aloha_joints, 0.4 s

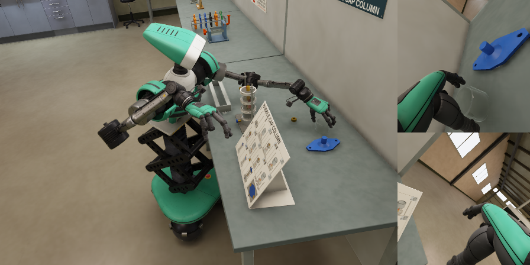R joints 126 85 -76 116 59 -73 34, 553 -406 1143, 47 -25 -85, 86 -8 50, 96, tips 15 -10 123, 24 103 125, 6 103 125, -10 40 66, -22 39 59. L joints 71 35 -42 75 37 -58 3, 752 260 845, 28 21 -94, -92 33 -20, 86, tips 15 3 125, 24 -98 126, 6 -99 125, -10 -40 66, -21 -39 60. Torso joints 149. Base. Camera 1004 -1070 1740, -50 64 -58, 82 56 -11
[1.244, 0.618, -0.740, 1.314, 0.648, -1.018, 0.045, 0.90, 0.015, 0.003, 0.125, 0.024, -0.098, 0.126, 0.006, -0.099, 0.125, -0.010, -0.040, 0.066, -0.021, -0.039, 0.060, 2.205, 1.478, -1.324, 2.028, 1.038, -1.274, 0.602, 1.00, 0.015, -0.010, 0.123, 0.024, 0.103, 0.125, 0.006, 0.103, 0.125, -0.010, 0.040, 0.066, -0.022, 0.039, 0.059, 0.149, 0.000, 0.000, 0.000]

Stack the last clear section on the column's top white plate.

[1.226, 0.615, -0.743, 1.306, 0.636, -0.995, 0.049, 0.86, 0.015, 0.000, 0.125, 0.024, -0.096, 0.126, 0.006, -0.094, 0.125, -0.010, -0.041, 0.065, -0.021, -0.039, 0.060, 2.205, 1.478, -1.324, 2.028, 1.038, -1.274, 0.602, 1.00, 0.015, -0.009, 0.124, 0.024, 0.103, 0.125, 0.006, 0.103, 0.125, -0.010, 0.040, 0.066, -0.021, 0.039, 0.059, 0.150, 0.000, 0.000, 0.000]
